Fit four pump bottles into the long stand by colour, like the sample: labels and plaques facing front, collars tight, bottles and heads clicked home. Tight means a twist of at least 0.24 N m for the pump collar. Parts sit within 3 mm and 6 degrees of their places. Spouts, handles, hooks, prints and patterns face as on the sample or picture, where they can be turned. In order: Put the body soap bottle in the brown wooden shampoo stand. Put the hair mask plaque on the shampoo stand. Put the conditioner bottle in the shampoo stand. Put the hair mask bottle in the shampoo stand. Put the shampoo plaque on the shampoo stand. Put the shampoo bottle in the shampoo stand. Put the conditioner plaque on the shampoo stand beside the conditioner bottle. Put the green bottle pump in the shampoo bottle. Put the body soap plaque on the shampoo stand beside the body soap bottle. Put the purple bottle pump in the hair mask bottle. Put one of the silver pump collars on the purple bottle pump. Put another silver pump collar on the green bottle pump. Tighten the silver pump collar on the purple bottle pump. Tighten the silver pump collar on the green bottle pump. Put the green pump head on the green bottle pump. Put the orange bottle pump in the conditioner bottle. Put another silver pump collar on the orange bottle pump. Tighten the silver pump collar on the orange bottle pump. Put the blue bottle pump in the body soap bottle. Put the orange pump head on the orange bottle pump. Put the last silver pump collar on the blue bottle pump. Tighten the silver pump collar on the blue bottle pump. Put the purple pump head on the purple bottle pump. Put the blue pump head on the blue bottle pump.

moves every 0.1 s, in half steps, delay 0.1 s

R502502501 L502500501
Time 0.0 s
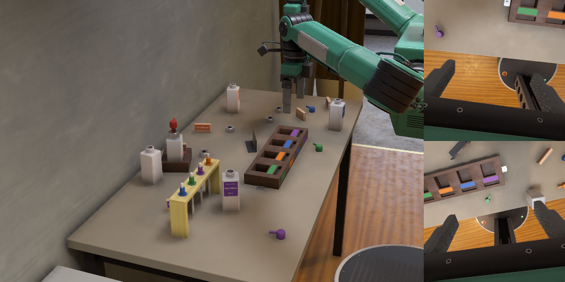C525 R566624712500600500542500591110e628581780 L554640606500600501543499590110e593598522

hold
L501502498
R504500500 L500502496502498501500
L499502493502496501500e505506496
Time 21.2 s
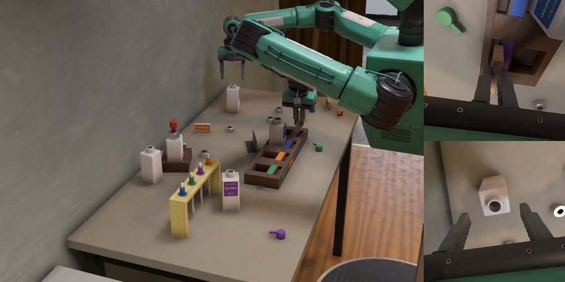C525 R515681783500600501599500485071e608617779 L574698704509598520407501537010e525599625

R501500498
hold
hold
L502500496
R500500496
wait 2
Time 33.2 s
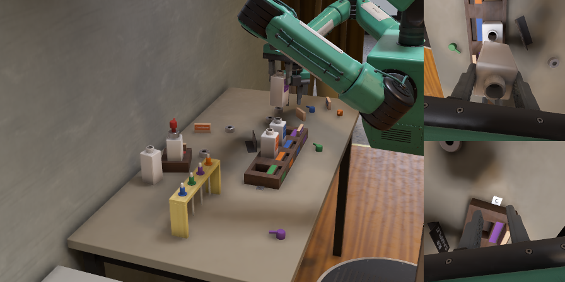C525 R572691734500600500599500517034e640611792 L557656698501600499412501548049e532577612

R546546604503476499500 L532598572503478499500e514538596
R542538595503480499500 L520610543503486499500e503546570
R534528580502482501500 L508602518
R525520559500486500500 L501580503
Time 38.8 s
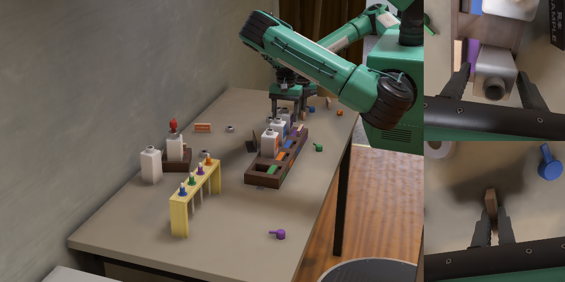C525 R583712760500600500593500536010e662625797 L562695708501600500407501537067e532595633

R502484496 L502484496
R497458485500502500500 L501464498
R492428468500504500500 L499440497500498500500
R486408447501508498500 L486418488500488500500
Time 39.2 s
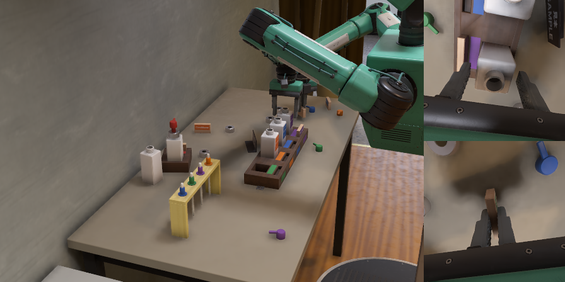C525 R582706758500600500594500535010e662624797 L562690708501600500407501537067e532593632

R480398428500512500500e457452491 L467400477500476500500e503444445
R475396411500514500500e441442486 L443398462500460500500e501440430
R475400404500514500500e431440481 L423410449500442500500
R471410398500516500500e419440474 L406438438500430500500
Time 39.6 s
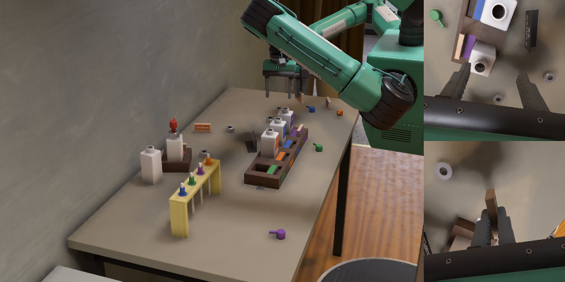C525 R577682741500600501597500525010e651611795 L551667702501600500400501510067e532579617

R470422388500518500500e407438466 L396462432502422501500
R469442381500520500500e397442455 L392482430499420502500
R467466375498520499500e391448445 L392494430499420502500
R464486374497520501500e387456436 L394500431499420502505
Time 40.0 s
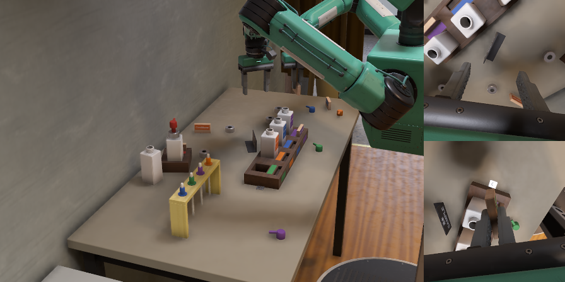C525 R570669716500600501599500511010e629599785 L528662688501600500412501453067e530575601

R464498374499520502500e387464427 L394500431502422501500e486506442
R465500372499522502500e387470418 L393500433502420501500e474528438
R465502372498522499500e396476412 L392504430499420502500e467542439
R464502374498520499500e404478405 L394504431499420502500e469546444
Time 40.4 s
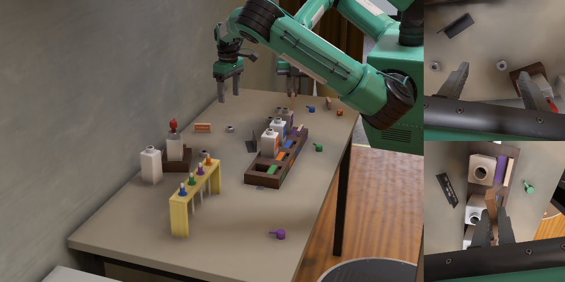C525 R562668690500600501600500496010e606592768 L505662674501600501452501412072e526579587

R467502373499520502500 L393502433499420502500e475542450
R466508374499520502500 L394500431500420500500e476544455
R466514374499522502500 L396500432500420500500e482538465
R466532379499520502500 L395504434499420502500e481544472
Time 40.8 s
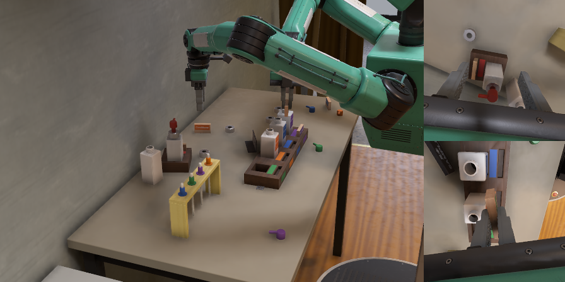C525 R555669663500600501598500481010e587588745 L481662660501600501510501401072e521588577

R466552382499520502500 L395506434499420502500
R470576392499518502500 L395520434501422503500
R474596406499516502500 L397540435501422503500e479554497
R481602430499512502500 L408562443499430502500
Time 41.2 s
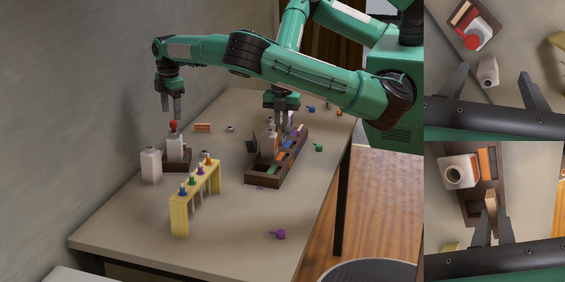C525 R549681642500600501595500469010e577592727 L461664647501600501557501418072e519594575

R487592457 L426578453499444502500
R493570480499504502500 L450570471499462502500
R499544497499502502500 L475546487499478502500
R501524503 L491524495
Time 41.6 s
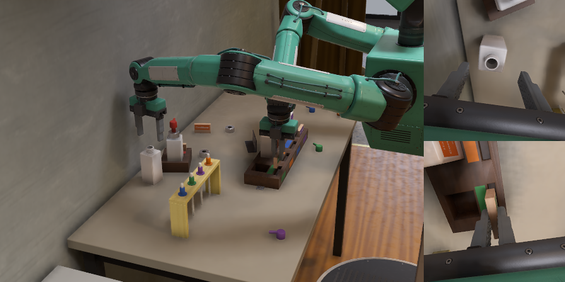C525 R546698633500600500593500464010e569604714 L446680638501600501584500446072e514607577

L498508499
hold
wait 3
L504500502
R504500500 L505500503
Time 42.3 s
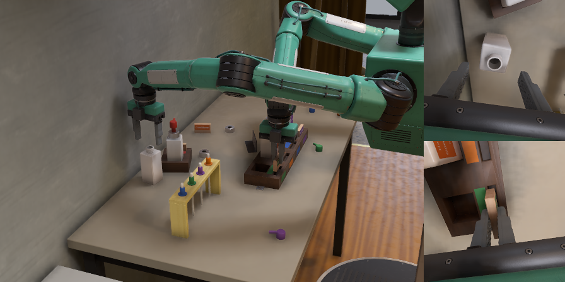C525 R546700633500600500594500465010e569605714 L445681638500600501584500446072e514607577

L506500506
R504500500
hold
hold
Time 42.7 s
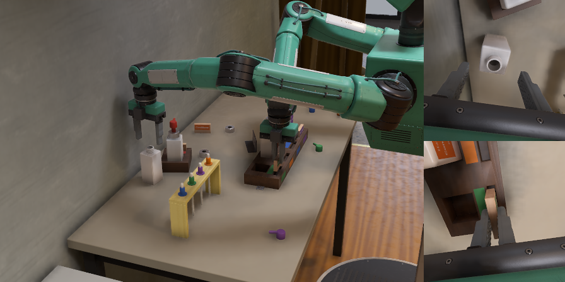C525 R547699633500600500594501465010e569605714 L446681639500600500584500446072e514607577

R502508501 L503508499
R502514501 L504520502
R502516501 L504538502
R502514501 L502552501
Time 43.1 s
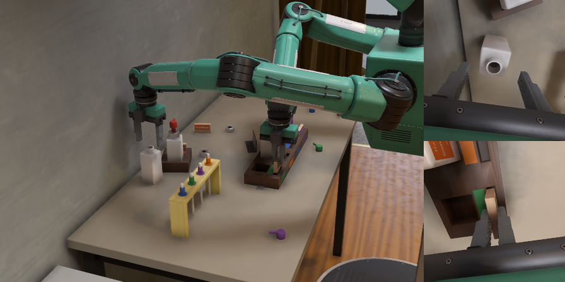C525 R547701633500600500594500465010e569605714 L446683639500600501584500446072e514608577

R502514501 L503558499502500501500e488544496
R502514501 L503556499e491542495
R503514499 L503540499e494530499
R503514499 L502522501500500500460
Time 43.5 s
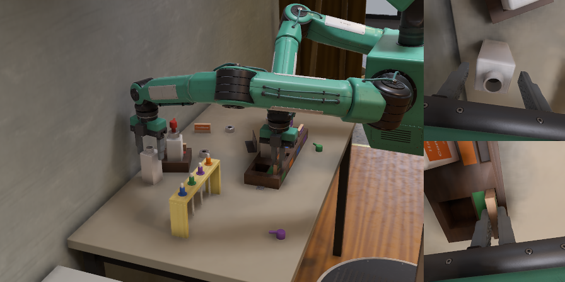C525 R546704633500600500594500465010e568607713 L446696639500600501584500446072e512616577

R504512502 L502510501500500500460
R502510501 L502504501500500500460
R502506501 L502502501500500500460
L503502499500500500490
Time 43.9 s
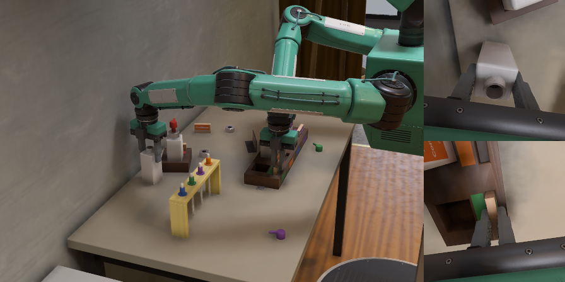C525 R547706633500600500594500465010e568608713 L446697639501600501584500446049e512617577

L503502499500500500490
L503502499500500500490
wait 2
R502504501500500500513 L502494501
L504486500
L509468500499506502500
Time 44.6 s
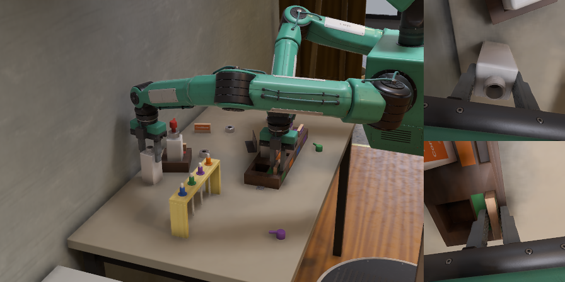C525 R546706633500600500594500465023e568609713 L446696639501600501584500446049e512617577

R504498500 L518452501499516502500
R504488500 L531436501500528500500
R502472501 L546430502500542500500
R497444505500506500500 L563436502500556500500
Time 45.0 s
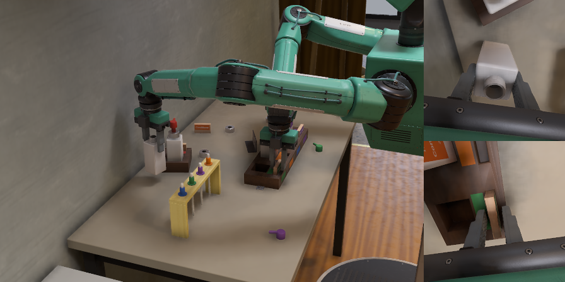C525 R547703633500600500594500465023e568607714 L452684639500600501572501431049e514610571

R492418514500512500500e519450524 L574448502500568500500
R481402535500528500500e527440538 L579466502500574500500
R467402557500546500500e534440550 L580482503499576497500
R452420581500566500500 L580494503499576497500
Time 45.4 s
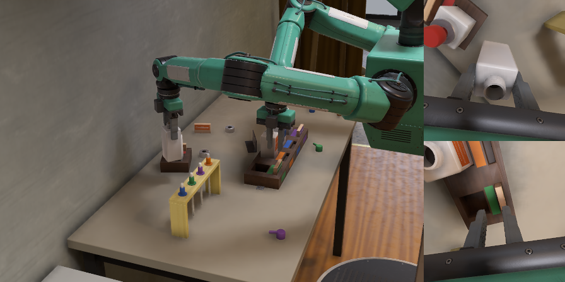C525 R543687638500600500587500451023e572599718 L466676639499600501534501406049e517605563

R440446597500582500500 L580498503498576499500
R434478605500590500500 L580500503500576500500e511496467
R432500609500592500540 L582500504500578500500e511494472
R432518609500590500540 L581502501501576498500e509498475
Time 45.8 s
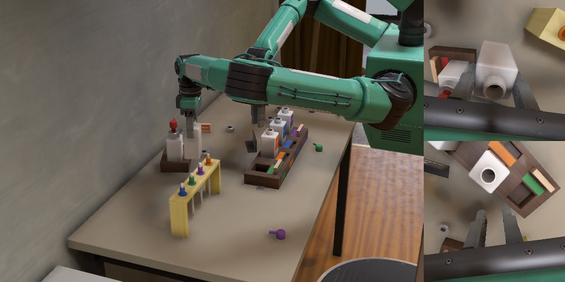C525 R528678661500600500536500407035e579591732 L485675639500600501471501404049e520604554

R432526609500590500540 L581502501499576497500
R433534611502592501527 L581500501498576499500
R435540608502592501500 L580500503500576500500
R434546605502590501500 L581500501500576500500
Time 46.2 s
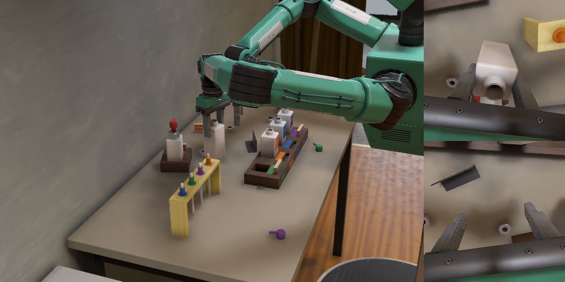C525 R516683682501600500479500402084e581593738 L499675639500600501429501429049e521604550

R434550605502588501500 L581502501500576500500e505500491
R432552609501590503500 L581502501498578499500e503496495
R435548608501590503500e485560515 L580502503498576499500e501500498
R433542607500590500500e483568511 L579508502499572497500e500506500
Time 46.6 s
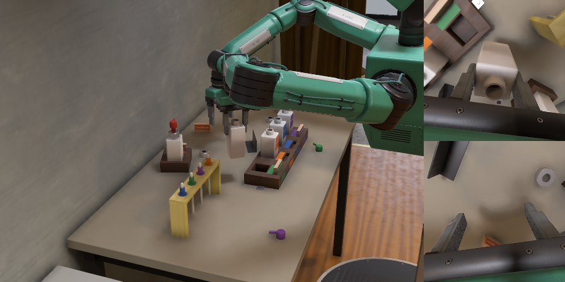C525 R501694705500600500423500436084e579601741 L516675639500600501402500479049e522604547

R437538604500588500500e483578507 L574518502501568498500e496508503
R443528592502578501500e483570498 L561530501500558500500
R455522575502564501500 L550540500500548500500
R469514549502542501500 L534536500500532500500
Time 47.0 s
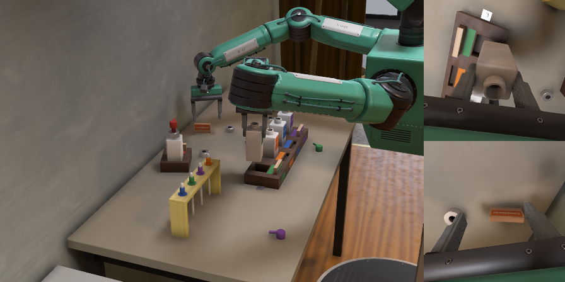C525 R488701726501600500400501492084e576616742 L530680639500600501403500525049e521606548

R483508527502524501500 L521524500500518500500
R494504511502510501500 L512512499
hold
L502500501500500500500
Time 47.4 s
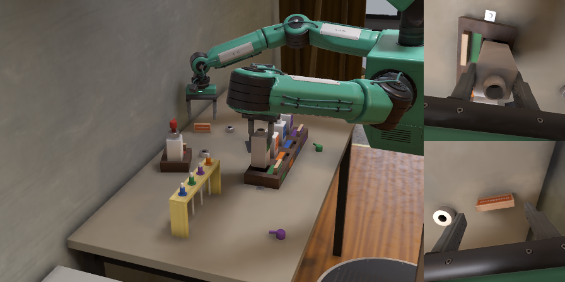C525 R485702731501600501400501509084e573621740 L534684639500600501407500536049e520608549

R503500499499500502500
hold
hold
hold
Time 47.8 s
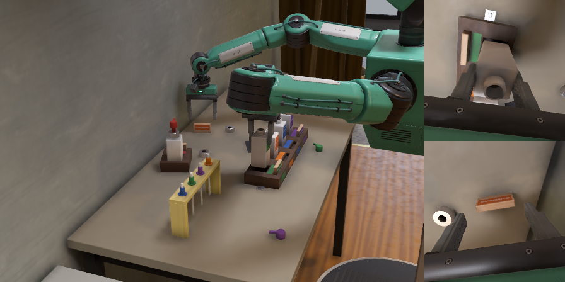C525 R485702731500600501400500509084e574621740 L534684639500600501407500536049e520608549

hold
R501500498 L501502498
hold
L501502498
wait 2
R502510501 L504506500
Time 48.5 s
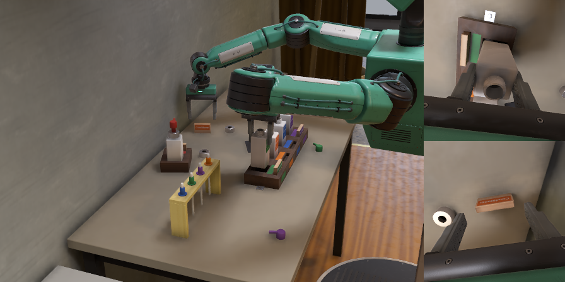C525 R485702731500600501400500509084e574621740 L534684639500600501407500536049e520608549

R500522500 L507510499500498500500
R500538500 L505514498
R503548499 L503514499
R504540500 L503516499
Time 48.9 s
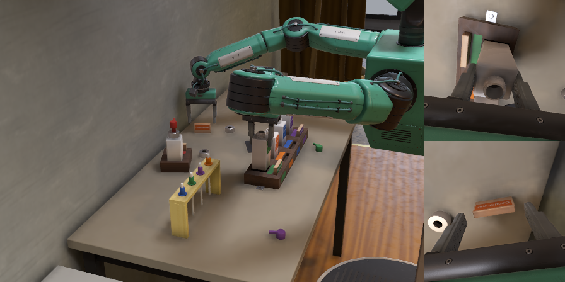C525 R484708731500600500400500509084e573624739 L534686639500600501407500536049e520609549

R503526499500502500460 L503518499
R502512501500502500460 L503522499
R502506501500500500460 L503528499
R502504501500500500490 L503530499
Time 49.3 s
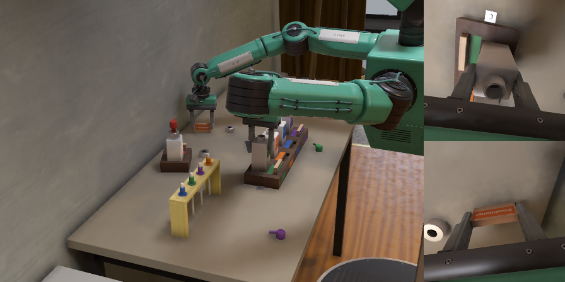C525 R484713731501600500400501509061e572628739 L534691639500600501407500536049e519612550

R503504499500500500490 L503530499e495508504
R503504499500500500490 L503528499500500500500e496508507
L503528499e496508507
L503536499
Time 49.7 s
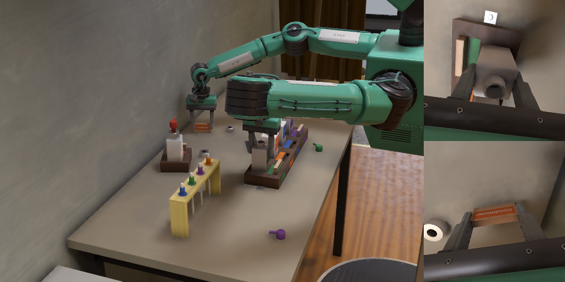C525 R485713731501600500400501509061e572628739 L534694639500600501407499536049e518613551

L503546499
L504546497
hold
hold
L504526497
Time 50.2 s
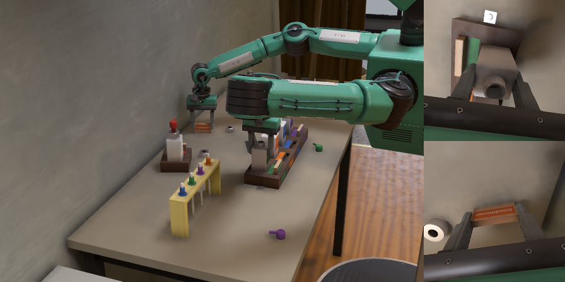C525 R485713731501600500400501509061e572629738 L534695639500600501407500536049e518613551

L504508497
L504502497
L504498497
hold
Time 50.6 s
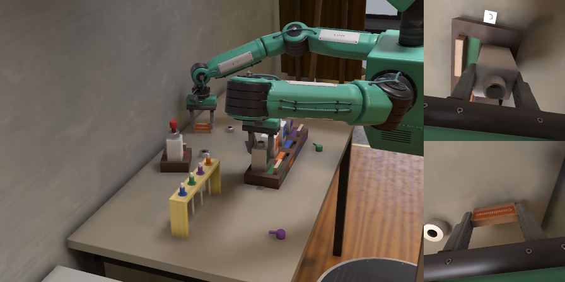C525 R485713731501600500400501509061e572628739 L534695639500600501407500536049e518613551

hold
R502494501 L503498499500500500518
R503482499
R509460491502496501500
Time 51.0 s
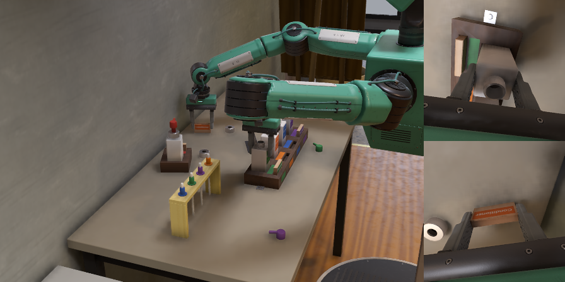C525 R484712731501600500400501509061e572628739 L534694639500600501407500536066e518613551

R519444481502490501500 L503500499
R538422464500482500500
R553408449498474499500 L503500499
R564402437498468499500 L502492501
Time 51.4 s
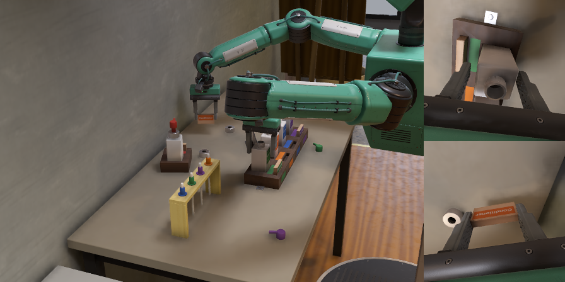C525 R489698725500600501400500500061e575617743 L534694639500600501407500536067e518613551

R570404429498466499500 L502482501
R575412425498462499500e539416512 L499464497
R580420420500460500500 L496448491
R583434413501458498500 L485430478
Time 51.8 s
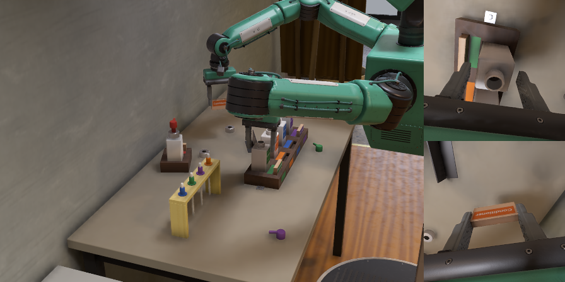C525 R504679711499600501403500474061e584598748 L534688638500600501407500536067e519611550

R588446409499456497500 L468422462e531474446
R591466408498454499500 L451428444e539484432
R591482408498454499500 L436444429e542500427
R593494405499454497500 L428466418
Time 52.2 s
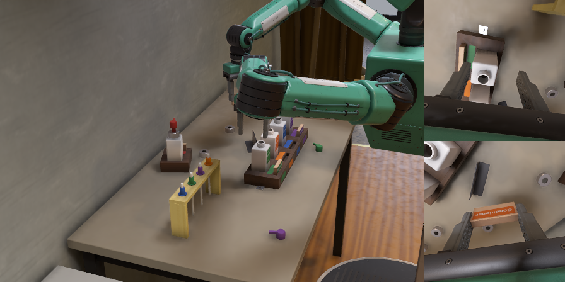C525 R522669692499600501417500445061e591586748 L526673629500600502407499536067e525607539

R590500405499454497500 L426486414500500500469
R592506406500452500500 L422502412
R590510410500454500500 L421510414
R585526414498458499500 L423514415497500501500e532520458
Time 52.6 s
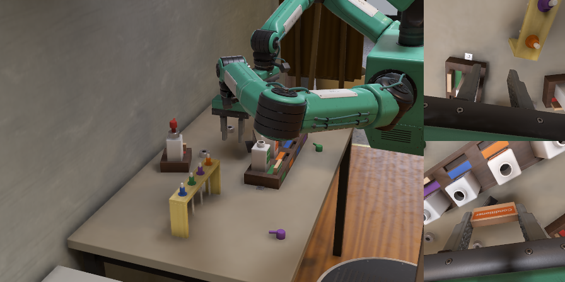C525 R543669670499600501443500418061e591581743 L507670609500600502407499536036e536614520

R576550423498462499500 L421512414
R556582444498472499500 L421510414497502501500
R538602464500482500500e456536463 L427510417
R521606482500490500500e460540469 L436508429
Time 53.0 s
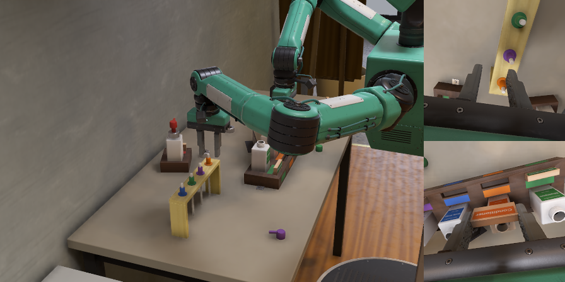C525 R555684657500600500462500408061e583586735 L490673592500600501407500537036e541618513

R510594494e467542477 L447506442
R502568501e479534489 L465504460
R501542503e488520493 L482502479
R504520502 L494500490
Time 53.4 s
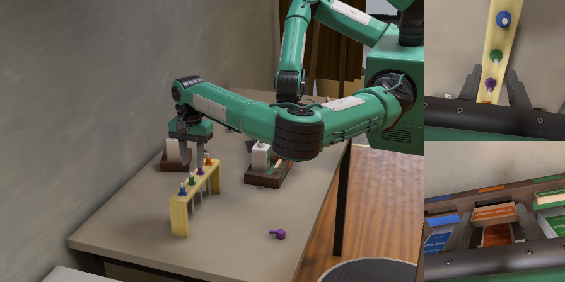C525 R556698656500600500464500407061e578592731 L482673583500600501407500537036e543619512

hold
hold
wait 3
L503500504
hold
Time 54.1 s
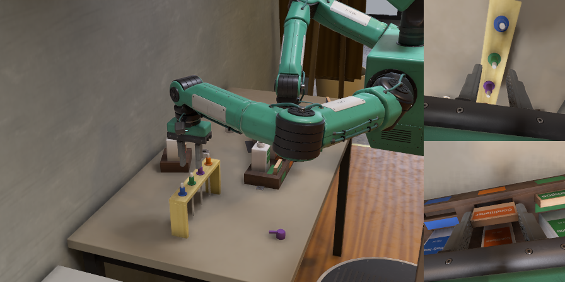C525 R556699656500600500464500407061e578593731 L481673582500600501407499537036e543619512

hold
L504500502
hold
R504502502
R503508504 L504510500
R503512504 L504524500
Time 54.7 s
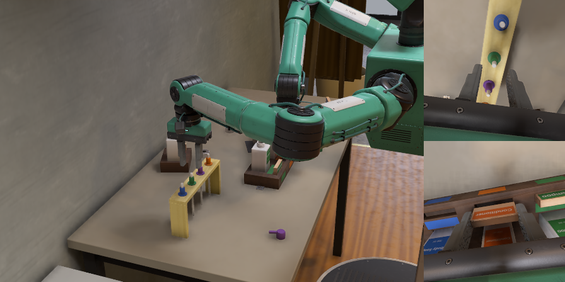C525 R556699656500600500464500407061e578593731 L481673582500600501407499537036e543619512

R504516502 L502544501
R504516500 L502554501
R502516501 L502548501
R502514501 L502530501500500500464
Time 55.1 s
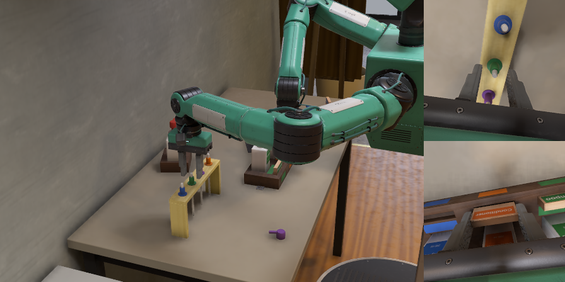C525 R556702656500600500464500407061e577595731 L481683582500600501407500537036e542621512

R502512501 L502514501
R504512500
R503512499 L504502500
R502510501
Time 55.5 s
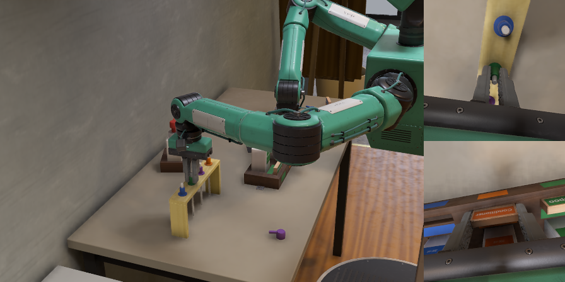C525 R556705656500600500464500407061e576596730 L481685582500600501407500537012e542622512

R502506501
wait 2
R502504501498500499513 L502494501
L502484501
R502502501500500500500 L502466501
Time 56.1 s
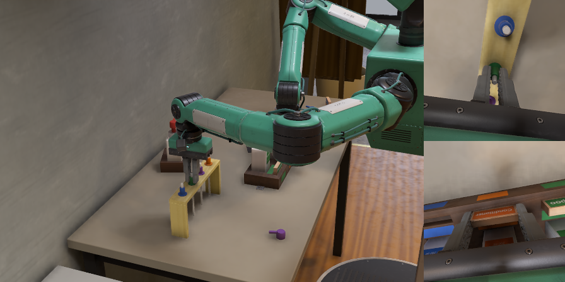C525 R556706656500600500464500407069e576597730 L481685582500600501407500537011e542622512

R504498500 L502448501
R504486500 L504428502
R502470501 L504414502e500476504
R503442504 L504404502e503468504
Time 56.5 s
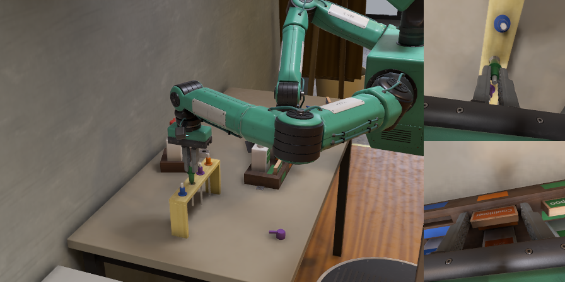C525 R556705656500600500464500407074e576597730 L481675582500600501407500537011e543621512

R506416510500502500500 L504400502
R516400529500508500500 L510402507
R526400553500514500500 L516408516
R538424582500520500500e578446579 L528426529
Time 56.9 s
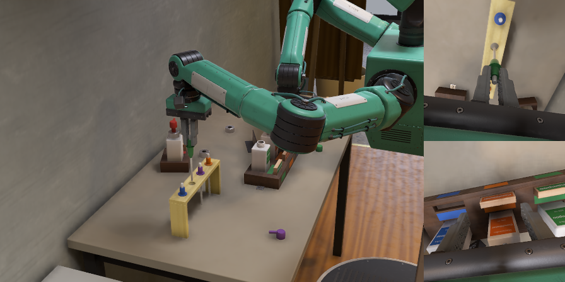C525 R557689659500600500461500408074e583588736 L482654583500600501407499537011e542614513

R548450604500526500500e588458589 L538442539
R555476616500530500500e595474597 L550464554
R556494619500532500500e598490596 L561484567
R557502622501532498500e604500593 L567502573
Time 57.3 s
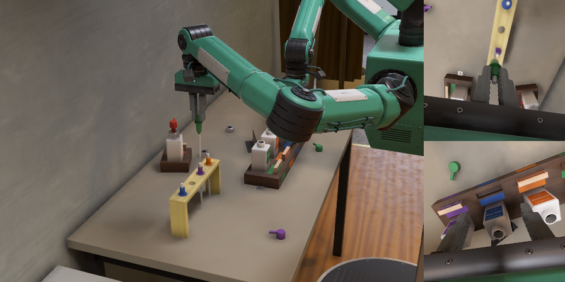C525 R566676679499600500446499416074e601578754 L489641590500600501407500537011e541609516

R557502622501532498460e612508591 L569514574
R557502622501532498460e620514585 L569520574
R557504622501532498463e626528582 L569522574502500501500
R559508623503532499500e633574595 L571524575
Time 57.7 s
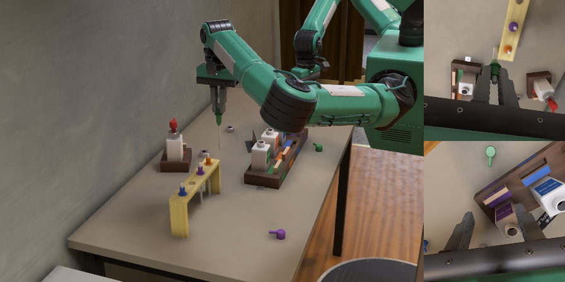C525 R577676704500600499428499431049e625580773 L503643606500600500407500537011e538606521

R558514620502532501500e640610594 L571524575
R556524624500532500500e644624578 L568522576e475470550
R556532624501532498500e644620553 L566520575e475468555
R559542623503532499500e642614532 L567516570e475470559
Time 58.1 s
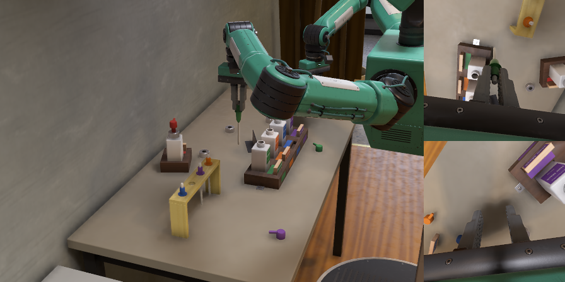C525 R590679733500600499412499452034e663606794 L519649623500600500407499537011e531599533

R558552620503532499500e635608512 L560514565e476474562
R556558619503530499500e624596497 L551512553e480478553
R554562618501530498500 L539510542e486484542
R555560621501532498500 L527506526
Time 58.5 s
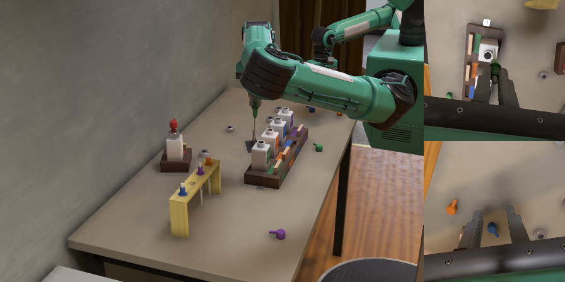C525 R601688755500600500405499470034e684622795 L530651635500600500407500537011e528595542

R554554618503532499500 L517504514
R549542606503528499500
R543534592503524499500 L502502501
R529524564503516499500
